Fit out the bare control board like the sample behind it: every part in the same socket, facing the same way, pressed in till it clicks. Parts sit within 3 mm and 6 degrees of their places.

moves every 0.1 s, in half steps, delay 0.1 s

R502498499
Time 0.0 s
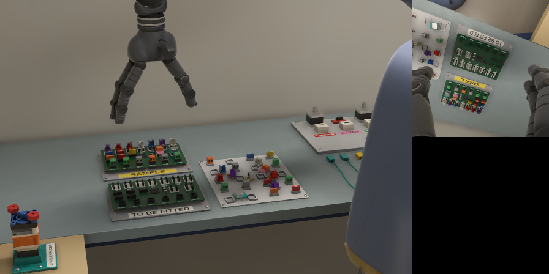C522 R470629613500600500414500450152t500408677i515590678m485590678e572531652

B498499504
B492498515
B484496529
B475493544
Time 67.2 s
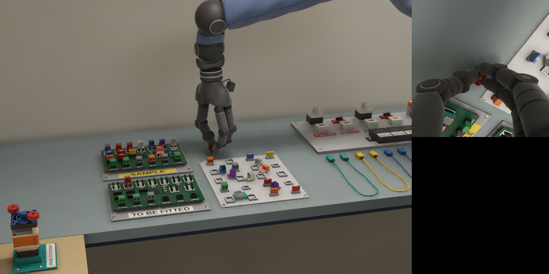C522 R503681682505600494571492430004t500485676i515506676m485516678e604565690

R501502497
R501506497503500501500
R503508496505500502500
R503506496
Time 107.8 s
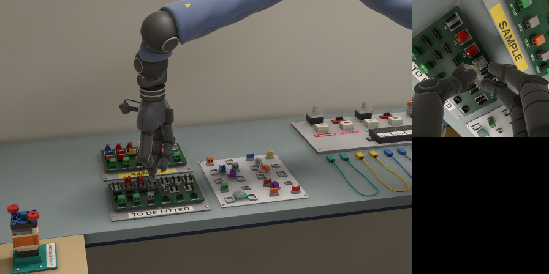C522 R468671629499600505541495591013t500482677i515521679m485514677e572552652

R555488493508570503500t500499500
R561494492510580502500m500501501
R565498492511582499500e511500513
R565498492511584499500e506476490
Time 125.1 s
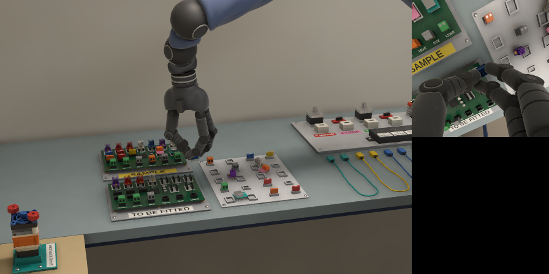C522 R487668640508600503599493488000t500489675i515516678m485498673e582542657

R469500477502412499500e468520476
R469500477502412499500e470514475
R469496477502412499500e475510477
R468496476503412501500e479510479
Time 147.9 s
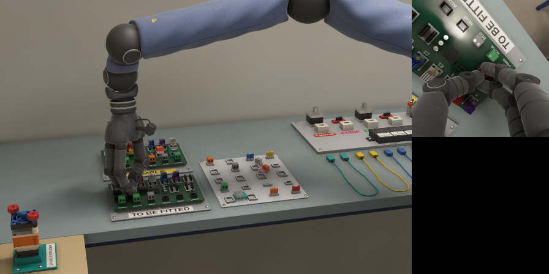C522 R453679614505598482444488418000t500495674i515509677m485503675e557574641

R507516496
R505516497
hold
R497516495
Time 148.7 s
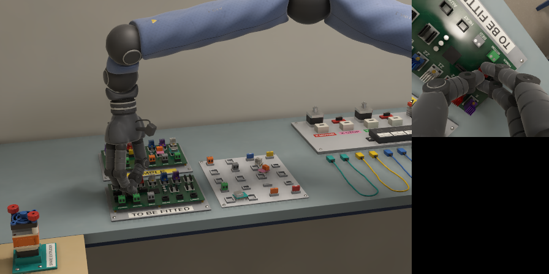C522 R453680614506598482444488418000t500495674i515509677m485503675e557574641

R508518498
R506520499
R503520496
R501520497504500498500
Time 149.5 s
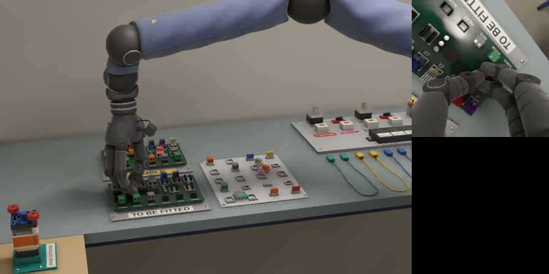C522 R453680614506598482444488418000t500496673i515510677m485503675e557574641

hold
R501510497t500514493i500487495m500491496
R501502497t500499500i500499500m500499500
R501500497t500499500i500501500m500501500
Rt500498500i500502500m500502500
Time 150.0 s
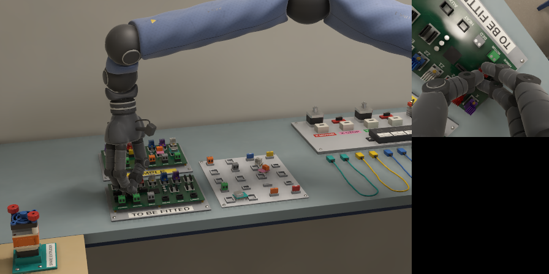C522 R453680614506598482444489418000t500493674i515511677m485504675e557574641

R504500498t500497500i500503500m500504500
Ri500503500m500504500
Rt500497500i500503500
R502498499t500497500
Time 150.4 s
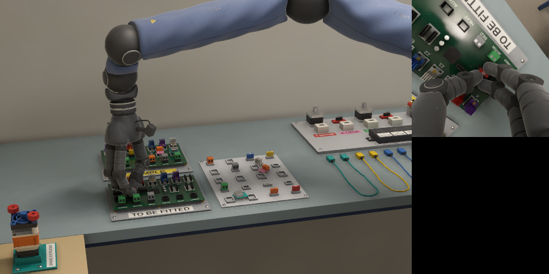C522 R453680614506598483444489418000t500493673i515514677m485507675e557574641

Rt500496501i500503500
hold
Rt500492502i500504500m500505501
Rt500488504i500506501m500507502
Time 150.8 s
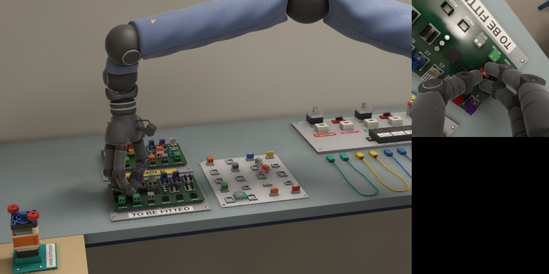C522 R453680614506598483444489418000t500491673i515516677m485509675e557573641

Rt500485504i500507501m500507502
Rt500483506i500507502m500506502
Rt500482506i500507502
R503502501t500481506i500507502
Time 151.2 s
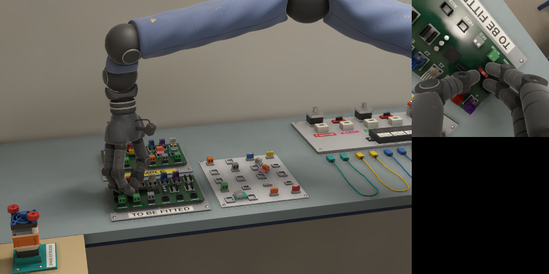C522 R453679614506598483444489418007t500487673i515518677m485517678e557573641

Rt500480506i500508502
R502504504t500480506
Rt500479506i500506502
Rt500491504i500501501
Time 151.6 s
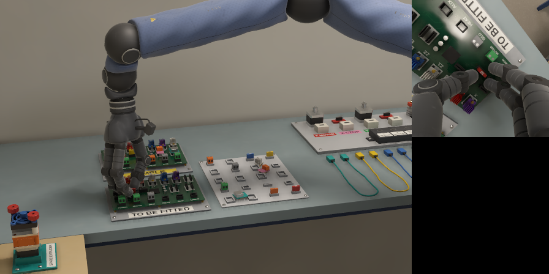C522 R453679613506598483444489418013t500485674i515523678m485517678e557573641

Rt500500501i500495499m500496499
Rt500507498i500491497m500491497
R502502504t500509497i500488496m500490496
R500498500t500490504i500497501m500504501
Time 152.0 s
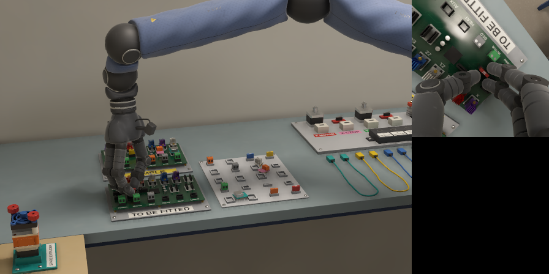C522 R453680615506598483444489418000t500492672i515516676m485510675e557573641

R499490494506492504500t500485506i500502503
R499486489512482507500t500482507i500504503e500474482
R499486485516478510500t500486504i500502500
R500488487516480510500
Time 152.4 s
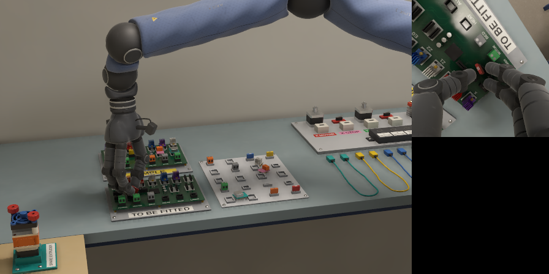C522 R452678613503599490453493412019t500476678i515517678m485517678e558568639

R500490491510488506500t500501499
Rt500506498
Rt500507498
hold
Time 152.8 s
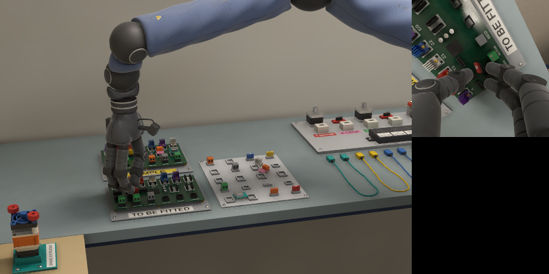C522 R452677613501600495458495409017t500478677i515518678m485518678e558566639

hold
R501488497t500502499i500499500m500499500
R503480496t500507498i500495499m500495499
R504480500496500506500t500504500i500496500m500496500
R507486501491502513500t500501500i500499500m500500501
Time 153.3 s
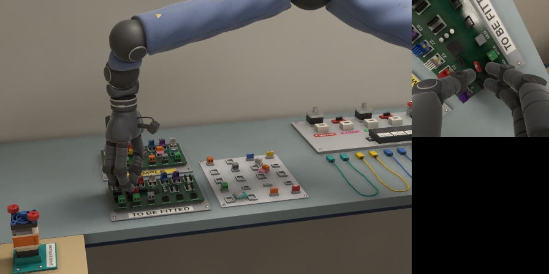C522 R452674612500600494458495409009t500484675i515516677m485515677e560564641

R510492506487506520500t500509496i500492497m500492497
R513494505486506525500t500501501i500499501m500499500
R514496506482508531500t500508497i500494498m500493497
R516494505479508535500t500514493i500488495m500488495
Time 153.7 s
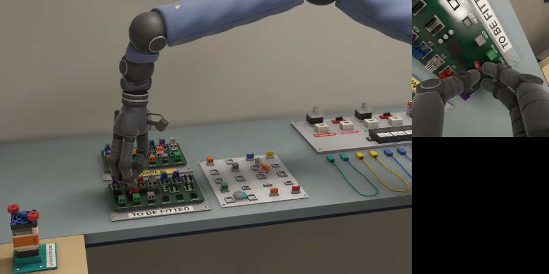C522 R454673613485598486457481412001t500488675i515512677m485511677e572567662

R516498505479508535500t500497502i500502501m500503502
R515498504479508535500m500506503e584556603
R513500503482506531500
R513500503486504525500
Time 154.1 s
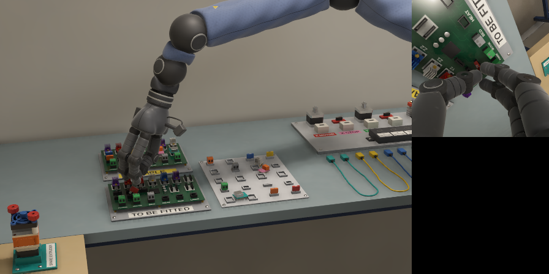C522 R456673615461589475459459419002t500488676i515512677m485512678e589577682

R509500500489504519500t500498500
R507500501491504513500t500499500
R504500498
R502502499499500503500
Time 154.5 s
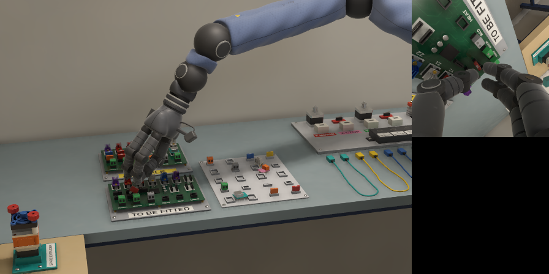C522 R458673616450581470462449423006t500485677i515513678m485513678e597583690

hold
hold
hold
R497498495500502500500
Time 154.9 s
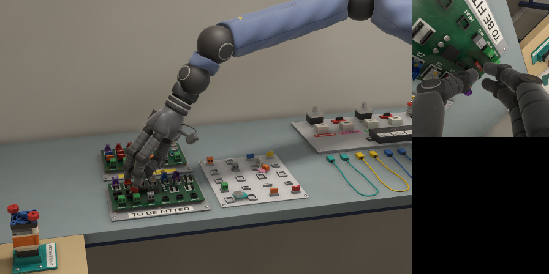C522 R458673616450581470463449423006t500485677i515513678m485513678e597583690

R495500494502504499500
R494504492503504496500
R495508494
R496510497
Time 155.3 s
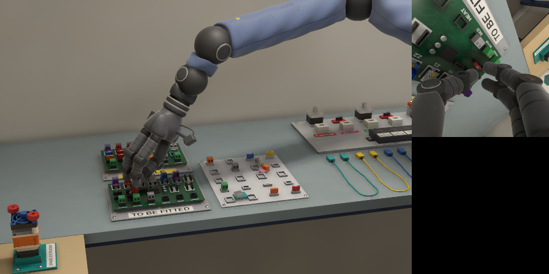C522 R456675614450582472460450423006t500485677i515513678m485513678e594583688

R500510500
R502508499
R501508497
R501506497
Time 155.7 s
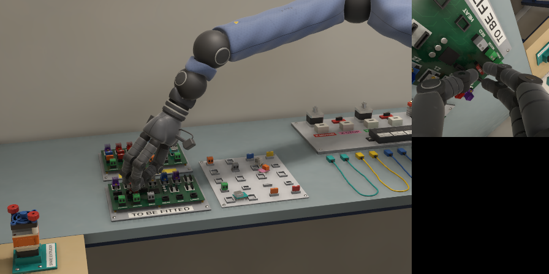C522 R456677615450582472460450423006t500485677i515513678m485513678e594584688

R501504497
hold
Rt500504500i500496500m500496500
Rt500505500
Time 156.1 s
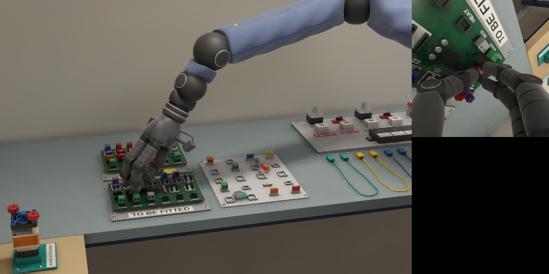C522 R456678615450582472460450423004t500486677i515513678m485513678e594585688

Rt500505500i500495500m500495500
Rt500501500i500499500m500499500
Rt500503499i500497499m500498499
Rt500505497i500495498m500497498
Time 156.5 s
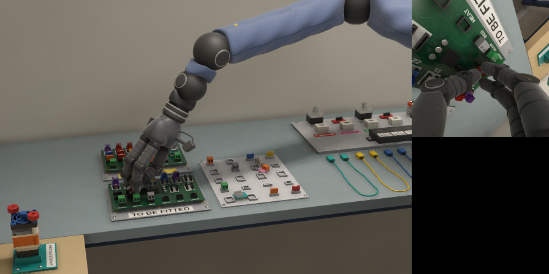C522 R456678615450582472460450423000t500489677i515510678m485509678e594585688

Rt500507497m500496498
Ri500494497
Ri500493497m500497499
hold
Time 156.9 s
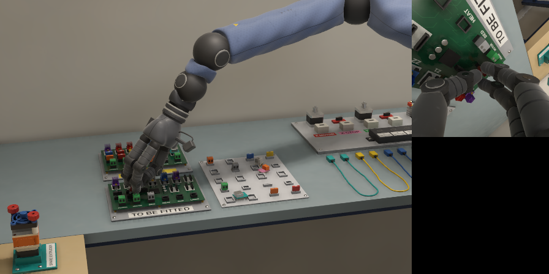C522 R456678615450582472460450423000t500492676i515510678m485506676e594585688

hold
hold
hold
hold
R499500498
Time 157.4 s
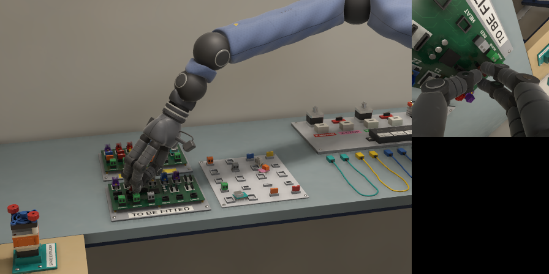C522 R456678615450582472460450423000t500492676i515510678m485506676e594585688

hold
hold
hold
R498498496502500495500t500512494i500487495m500492497
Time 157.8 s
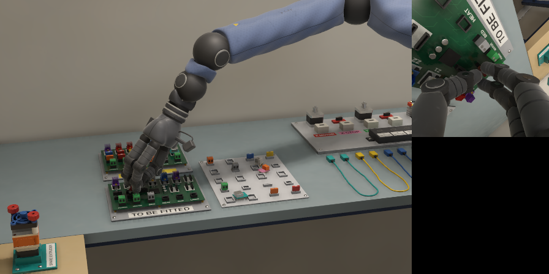C522 R456678615450582472460450423000t500492676i515509678m485506676e594585688

R496498496504500489500t500523487i500479490m500484492e475482477
R493498495506500481500t500528482i500474486m500480489
R493496495506500472500
R491494495508498467500t500527484i500474486m500482490
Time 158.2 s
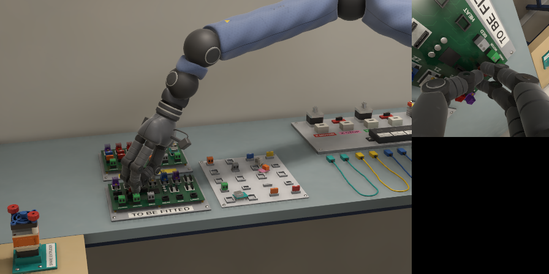C522 R455678614461589474454457422000t500494674i515509677m485502675e586580681

R491494495509498464500t500526484
R490494494510500462500
R490494494510500462500
R491494495510498466500
